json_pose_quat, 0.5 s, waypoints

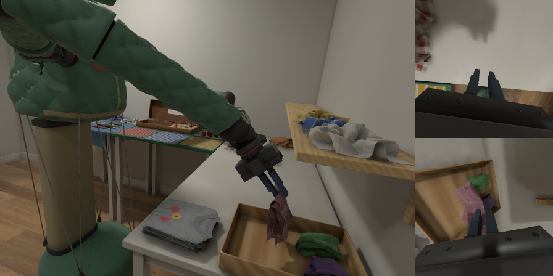R 965 -303 951, 67 -2 -74, 74 -2 67, 10. L 680 354 917, 17 -14 -98, -2 -99 14, 20. Base. Camera 931 -850 1213, -29 92 -25, 94 32 8
{"right": {"position": [0.965, -0.303, 0.951], "rotation": [0.259, 0.670, 0.650, 0.250], "gripper": 0.010}, "left": {"position": [0.680, 0.354, 0.917], "rotation": [0.070, 0.994, -0.005, 0.086], "gripper": 0.020}, "base": [0.000, 0.000, 0.000]}

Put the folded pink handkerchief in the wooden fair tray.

{"right": {"position": [1.003, -0.306, 0.914], "rotation": [0.256, 0.659, 0.660, 0.253], "gripper": 0.006}, "left": {"position": [0.680, 0.355, 0.917]}}
